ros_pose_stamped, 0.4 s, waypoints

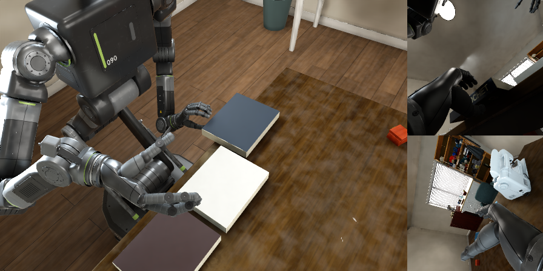R 512 -242 437, 52 84 15, 84 -47 -28, 96, tips 15 -12 123, 21 106 124, 4 106 125, -13 107 122, -28 104 102. L 226 175 15, 96 26 0, 0 0 -100, 55, tips 15 -12 124, 21 -82 125, 4 -82 125, -13 -83 122, -26 -84 111. Camera 758 -452 887, -43 49 -76, 79 62 -5
right_pose: {position: {x: 0.5122, y: -0.2419, z: 0.4365}, orientation: {x: -0.609, y: -0.232, z: -0.603, w: 0.460}}
right_gripper: {position: 0.0960}
right_thumb: {thumb_x: 0.0149, thumb_y: -0.0120, thumb_z: 0.1231}
right_index: {index_x: 0.0211, index_y: 0.1056, index_z: 0.1242}
right_middle: {middle_x: 0.0039, middle_y: 0.1063, middle_z: 0.1253}
right_ring: {ring_x: -0.0125, ring_y: 0.1067, ring_z: 0.1216}
right_little: {little_x: -0.0281, little_y: 0.1044, little_z: 0.1022}
left_pose: {position: {x: 0.2263, y: 0.1745, z: 0.0148}, orientation: {x: -0.561, y: 0.429, z: -0.430, w: 0.563}}
left_gripper: {position: 0.0551}
left_thumb: {thumb_x: 0.0148, thumb_y: -0.0119, thumb_z: 0.1244}
left_index: {index_x: 0.0208, index_y: -0.0817, index_z: 0.1255}
left_middle: {middle_x: 0.0041, middle_y: -0.0823, middle_z: 0.1254}
left_ring: {ring_x: -0.0125, ring_y: -0.0826, ring_z: 0.1215}
left_little: {little_x: -0.0263, little_y: -0.0837, little_z: 0.1106}

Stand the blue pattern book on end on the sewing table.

right_pose: {position: {x: 0.5128, y: -0.2416, z: 0.4363}, orientation: {x: -0.610, y: -0.232, z: -0.603, w: 0.460}}
left_pose: {position: {x: 0.2676, y: 0.1863, z: 0.0148}, orientation: {x: -0.559, y: 0.431, z: -0.432, w: 0.561}}
left_gripper: {position: 0.0427}
left_thumb: {thumb_x: 0.0149, thumb_y: -0.0181, thumb_z: 0.1244}
left_index: {index_x: 0.0208, index_y: -0.0748, index_z: 0.1255}
left_middle: {middle_x: 0.0041, middle_y: -0.0749, middle_z: 0.1254}
left_ring: {ring_x: -0.0125, ring_y: -0.0752, ring_z: 0.1216}
left_little: {little_x: -0.0275, little_y: -0.0883, little_z: 0.1090}
